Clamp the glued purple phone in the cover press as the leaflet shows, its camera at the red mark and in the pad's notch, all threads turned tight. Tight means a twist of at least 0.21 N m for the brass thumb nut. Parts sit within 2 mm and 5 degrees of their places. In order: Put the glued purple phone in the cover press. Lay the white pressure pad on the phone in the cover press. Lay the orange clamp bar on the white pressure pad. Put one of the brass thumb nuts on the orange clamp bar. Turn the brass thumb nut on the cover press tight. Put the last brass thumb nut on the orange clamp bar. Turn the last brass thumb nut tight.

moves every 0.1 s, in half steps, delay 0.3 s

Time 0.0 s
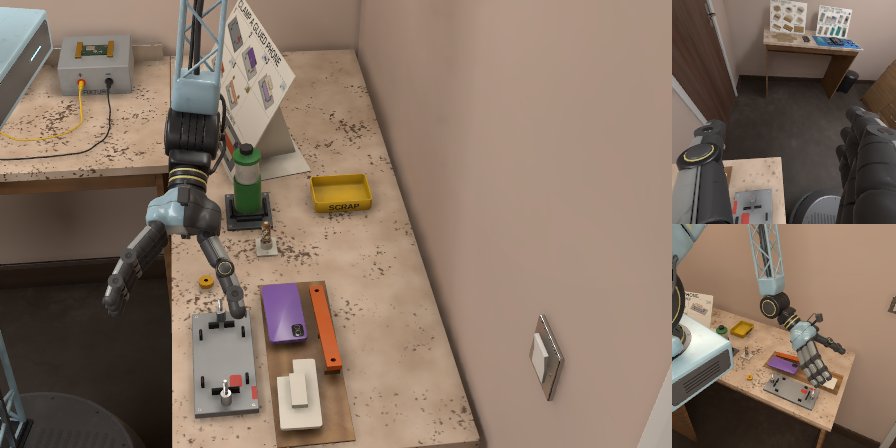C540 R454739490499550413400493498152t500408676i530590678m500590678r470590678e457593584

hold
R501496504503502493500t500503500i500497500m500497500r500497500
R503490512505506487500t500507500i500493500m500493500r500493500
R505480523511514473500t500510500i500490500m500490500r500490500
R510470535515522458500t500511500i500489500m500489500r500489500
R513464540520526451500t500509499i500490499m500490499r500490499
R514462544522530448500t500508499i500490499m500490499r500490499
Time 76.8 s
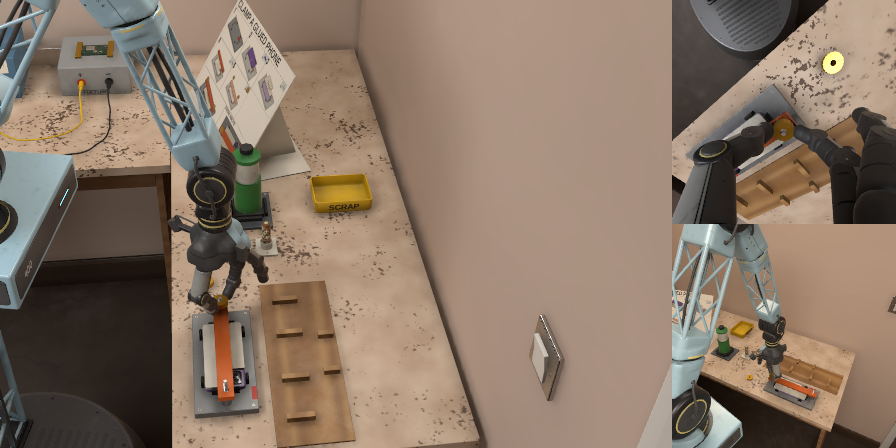C540 R461800556500600498570501571025t500474675i530596675m500522678r470595676e413625561

R498500502500616498500
R498500502500616498500e500508555
R498500500502614498500
R498500502502612498500
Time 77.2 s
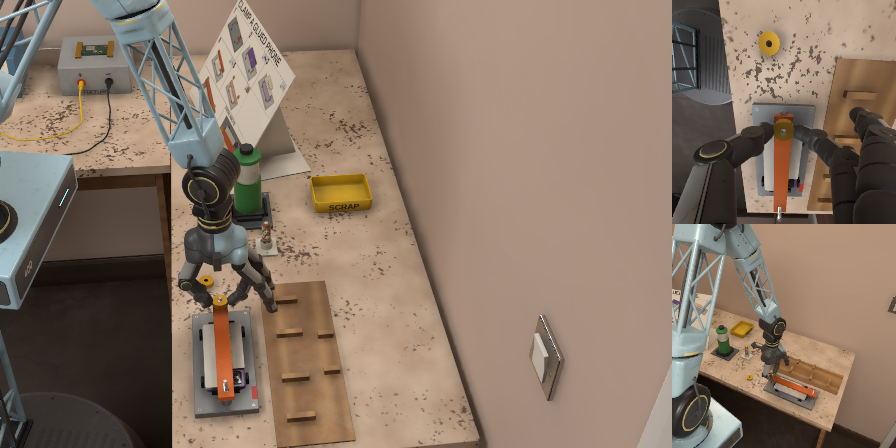C540 R461800556501600498600499492025t500474675i530594677m500522678r470595676e413626570

R498500502500612498500
R500500502500610500500e501514561
R500500502500608500500
R500500500500608498500
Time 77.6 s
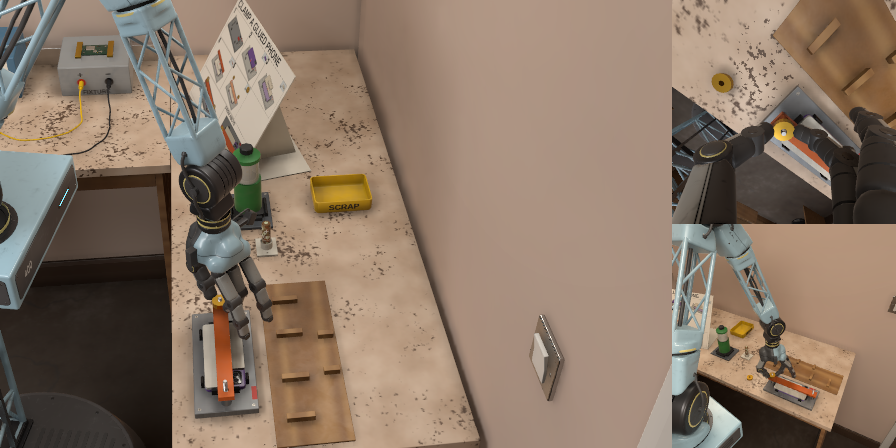C540 R461800555501600498560498420025t500475675i530594677m500522678r470595676e413627580

R500500500500608498500
R500500502500606498500
R500500500500604498500e501524561
R500500500500602498500
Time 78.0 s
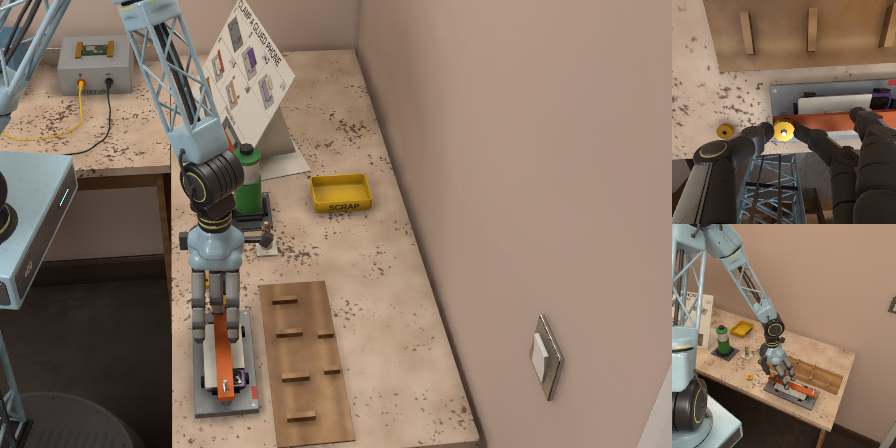C540 R461800556500600498494498400025t500475675i530594677m500522678r470595676e413630589

R500500500500600498500
R500500500500600498500
R500500500500598498500e500532559
R500500500500596498500
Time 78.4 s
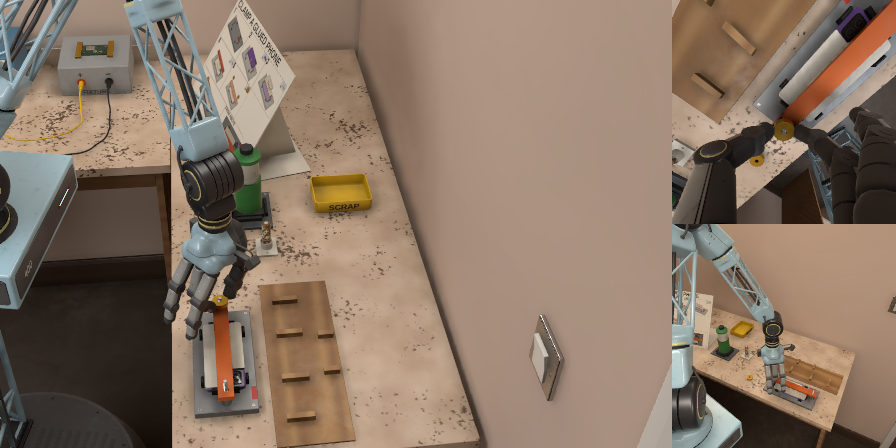C540 R461800556500600498426498433024t500475675i530594677m500522678r470595676e413635601

R500500498500590498500
R500500498500558498500
R500500498500522500500
hold
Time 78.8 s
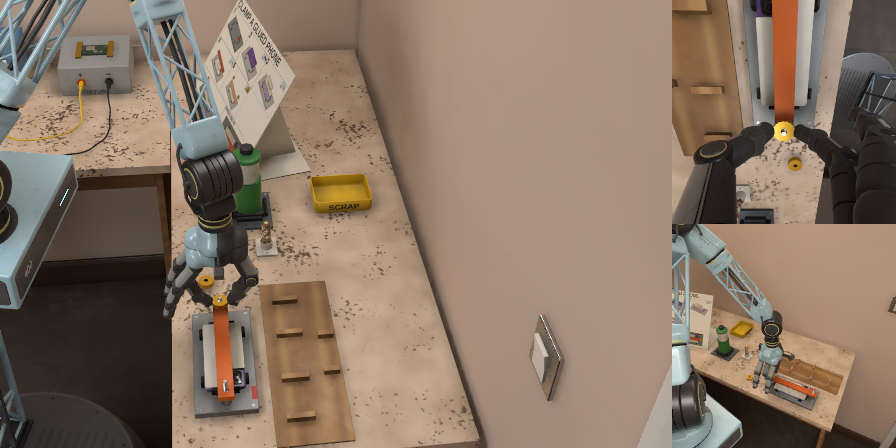C540 R461800556500600498400500498024t500475675i530594677m500522678r470595676e413641613

hold
R500498500t500507498m500488496
R500496500t500503499m500496498
R500494500500498498500t500499500m500501500
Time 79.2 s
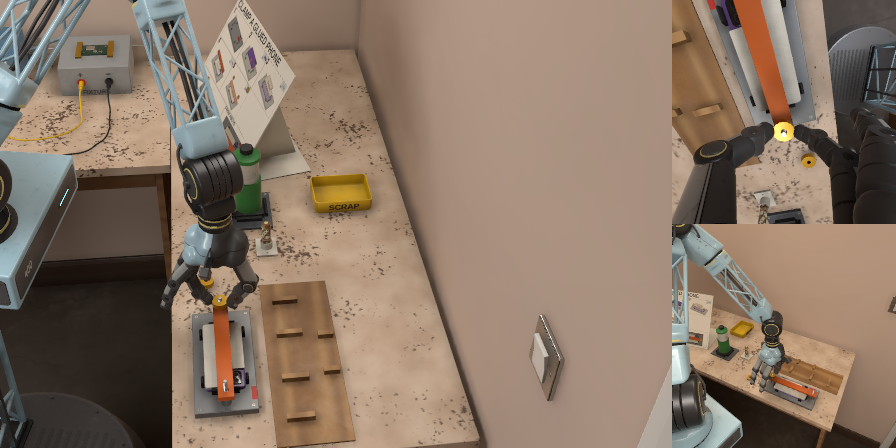C540 R461800556500600498401500516024t500475675i530594677m500522678r470595676e414644617

R500494498500490500500
R500496500500458500500t500499500e496486482
R500498500500426502500t500499500m500501500
R500498500500408502500t500497500m500502500
R500498498500404502500t500496500m500504500
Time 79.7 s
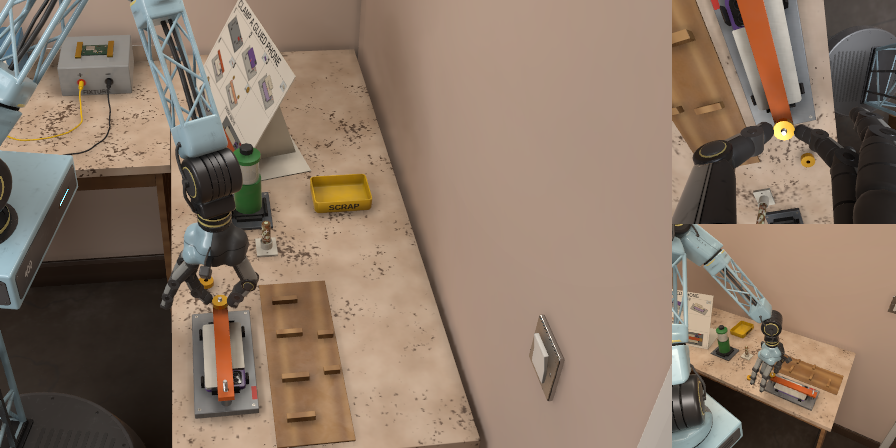C540 R461799555500600498400500510027t500474676i530594677m500524678r470595676e413642615

R500500500500402502500i500513494m500505500r500512494
R500500500500400502500i500517491m500503500r500517491
R500500500500398500500i500517490r500517490
R498498500500396500500t500499500i500514491r500516489
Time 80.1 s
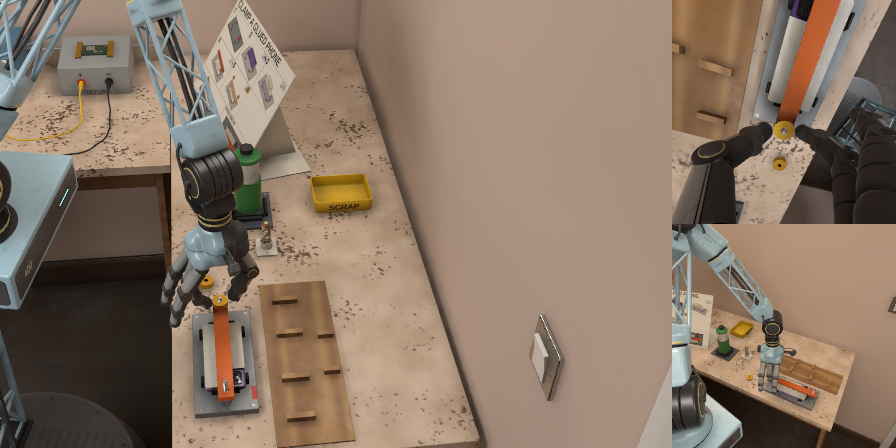C540 R461799555500600498416499445033t500471676i530595676m500527678r470595676e413635604

R498498500498394502500i500513490r500514489e498480451
R500498500498394502500i500511491r500511492
R500500500500392502500i500508493r500507495
R500500498500392502500
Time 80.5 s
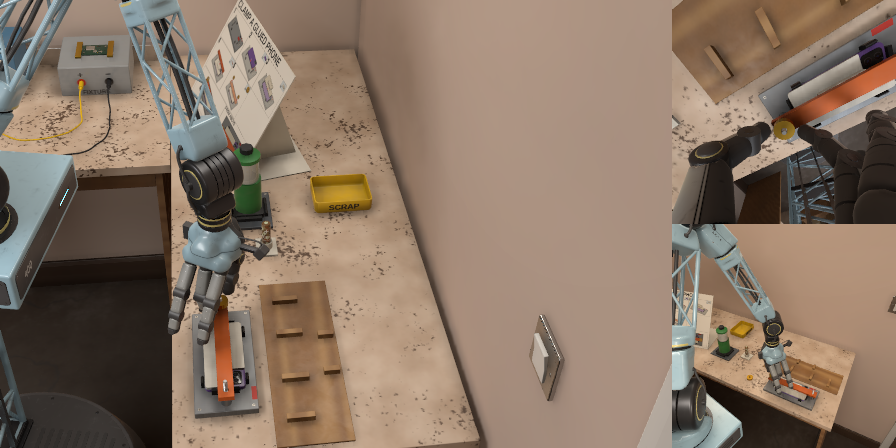C540 R461799556501600498468498405036t500470676i530613667m500529679r470613666e412631594

R500500498500390502500
R500500502501388504500r500501499
R500498500500388502500e499492457
R500498500500388502500
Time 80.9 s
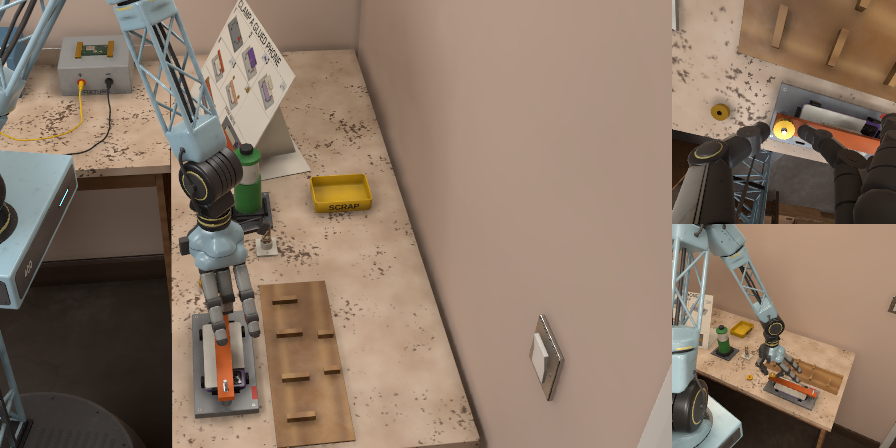C540 R461799555501600498546498411037t500469676i530624658m500529679r470624658e412628583

R498498500498388502500
R500500498498390502500
R500500498500390502500
R500500500501388504500
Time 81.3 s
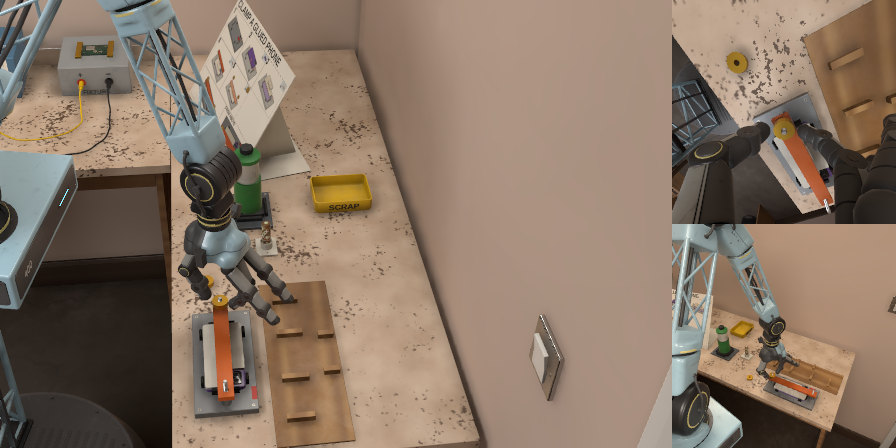C540 R461799556500600498599499485037t500469676i530624657m500529679r470623658e412625571

R500500500501388504500
R500500500500388502500
R500500498500390502500
R500500498500390502500
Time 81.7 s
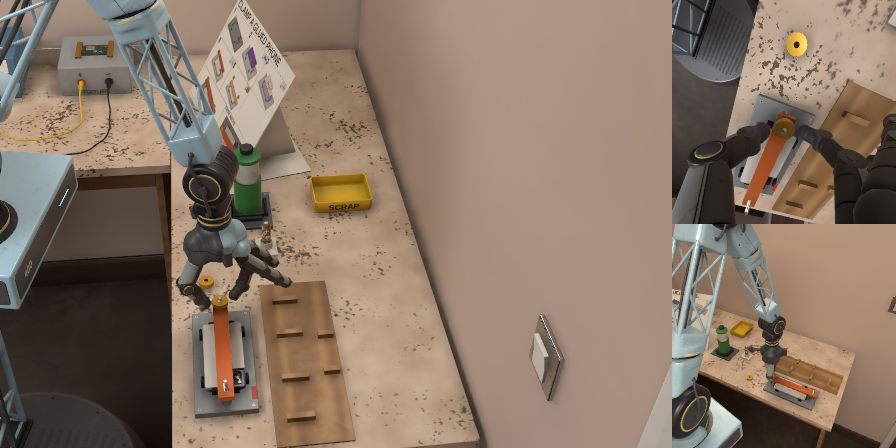C540 R461799556500600498584501555037t500469676i530624657m500529679r470623658e412625564

R500500500498388502500
R500500500498388502500
R500500500500390502500
R500500500500390502500e499504459
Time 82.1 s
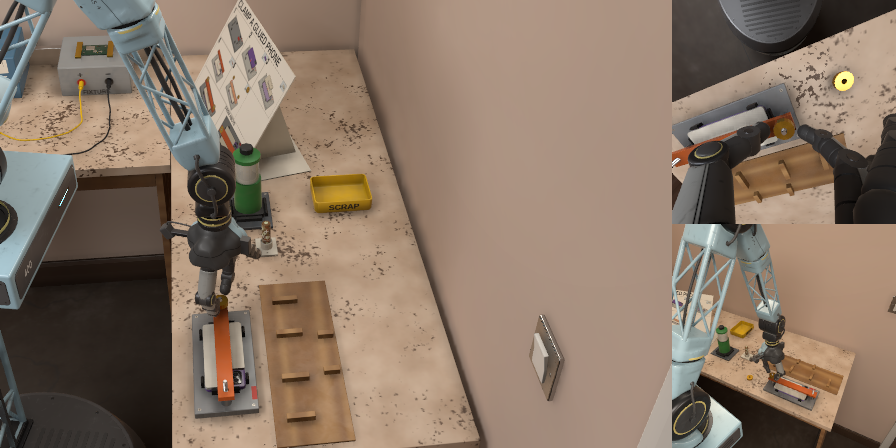C540 R461799556500600498516502599037t500469676i530624657m500529679r470623658e412624554

R500500500500388502500
R500500502500388502500
R500502498500388502500t500501500m500497499
R500504498498388502500t500505500m500494499
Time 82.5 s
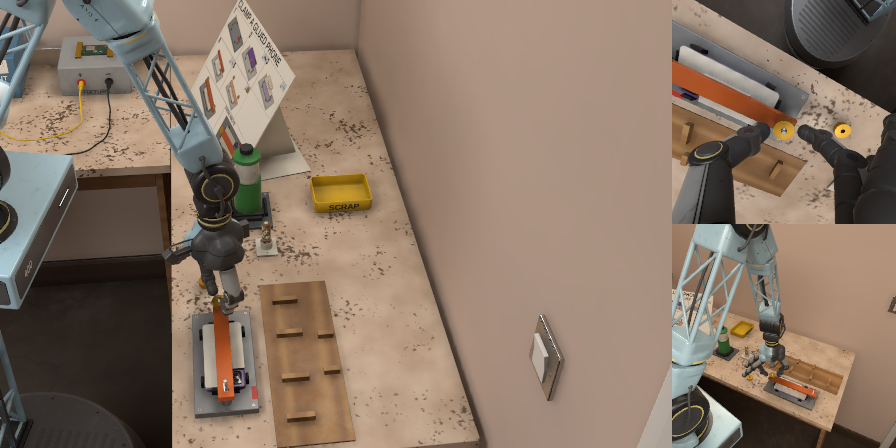C540 R461799556500600498430502571037t500469676i530624657m500529679r470623658e412625543

R500504500498396502500t500508500m500491500e506510462
R500504502500436502500t500511500m500490500
Rt500501499i500499501m500497499r500501499
R500502500500502500500t500503499i500495504m500493497r500499501
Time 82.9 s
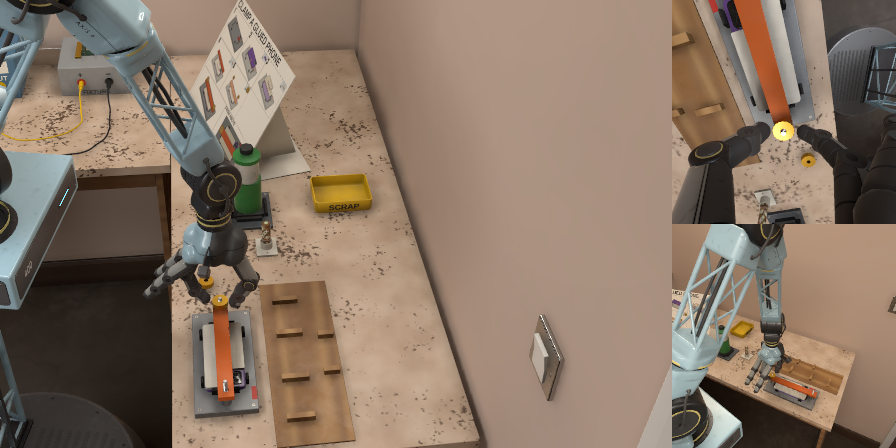C540 R461799556501600498400500496031t500471676i530624657m500526678r470623658e413627533

R500502500500508500500t500506497i500493506m500487494r500494505
R500502500500514500500t500508497i500492506m500487495r500491507
R500500500500526500500t500509497i500492506m500486495r500491507
R500500500500558498500i500492506r500492506
